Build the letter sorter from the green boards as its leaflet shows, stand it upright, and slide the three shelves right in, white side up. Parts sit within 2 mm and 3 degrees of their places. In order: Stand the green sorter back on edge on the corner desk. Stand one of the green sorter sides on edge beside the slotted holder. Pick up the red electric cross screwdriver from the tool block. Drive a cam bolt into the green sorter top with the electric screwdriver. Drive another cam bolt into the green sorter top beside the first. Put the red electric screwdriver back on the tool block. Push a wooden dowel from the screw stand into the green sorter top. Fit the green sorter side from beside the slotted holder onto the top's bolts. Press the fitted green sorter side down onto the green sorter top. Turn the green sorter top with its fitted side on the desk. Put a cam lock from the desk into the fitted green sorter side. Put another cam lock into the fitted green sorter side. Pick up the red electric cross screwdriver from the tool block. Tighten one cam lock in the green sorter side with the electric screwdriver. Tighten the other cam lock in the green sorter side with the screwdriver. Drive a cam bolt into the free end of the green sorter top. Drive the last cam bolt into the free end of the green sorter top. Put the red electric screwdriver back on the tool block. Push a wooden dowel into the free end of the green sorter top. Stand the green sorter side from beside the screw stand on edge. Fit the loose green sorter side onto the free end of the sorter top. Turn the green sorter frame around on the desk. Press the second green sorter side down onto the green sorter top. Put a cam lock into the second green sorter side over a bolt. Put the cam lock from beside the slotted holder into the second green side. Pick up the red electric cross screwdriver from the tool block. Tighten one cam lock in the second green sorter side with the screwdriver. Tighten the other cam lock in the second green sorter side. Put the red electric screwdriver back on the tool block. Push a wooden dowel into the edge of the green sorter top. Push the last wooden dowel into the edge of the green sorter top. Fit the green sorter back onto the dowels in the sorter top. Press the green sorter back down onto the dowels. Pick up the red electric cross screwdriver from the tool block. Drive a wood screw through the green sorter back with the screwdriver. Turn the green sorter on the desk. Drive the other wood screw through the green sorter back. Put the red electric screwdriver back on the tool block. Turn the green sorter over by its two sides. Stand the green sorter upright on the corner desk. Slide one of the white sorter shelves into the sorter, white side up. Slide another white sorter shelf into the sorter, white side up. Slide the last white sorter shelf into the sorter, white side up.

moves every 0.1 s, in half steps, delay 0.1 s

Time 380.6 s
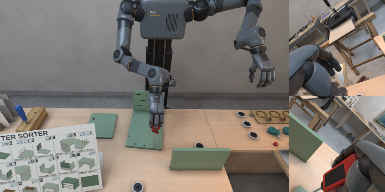C538 R517655398496599490499490401032t497522620i525566624m506576624r486566621e469623502 L635622432503599489475511596036t517479624i526427625m506427624r485426621e656550543

R500498500
hold
hold
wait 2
R498500501
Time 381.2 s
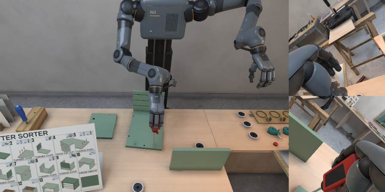C538 R517655398496599490499490400032t497522620i525566624m506575624r486566621e469623502 L635622432503599489475511596036t517479624i526427625m506427624r485426621e656550543

R498504501
R500508500
R500510500
Rt517543485i498476490m500482494r501496499
hold
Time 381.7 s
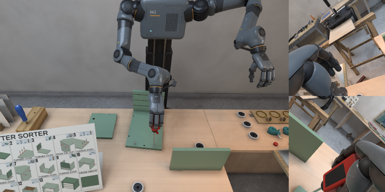C538 R518655398496599490499490401032t497522620i525566624m506576624r486566621e469623502 L635622432503599489475511596036t517479624i526427625m506427624r485426621e656550543

R498512501
hold
hold
hold
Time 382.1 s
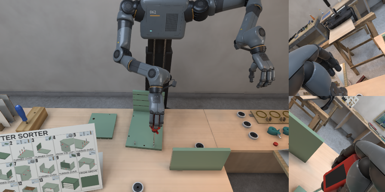C538 R518655398496599489500489401031t496522620i525565623m506575624r486566621e469624502 L635622432503599489475511596036t517479624i526427625m506427624r485426621e656550543

hold
hold
Rt520543485
hold
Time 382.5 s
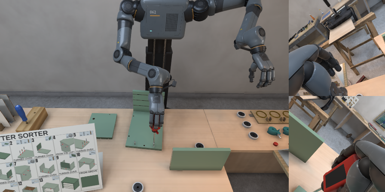C538 R518655398496599489500489401031t496522619i525565623m506575624r486566621e469624502 L635622432503599489475511596036t517479624i526427625m506427624r485426621e656550543

hold
hold
hold
hold
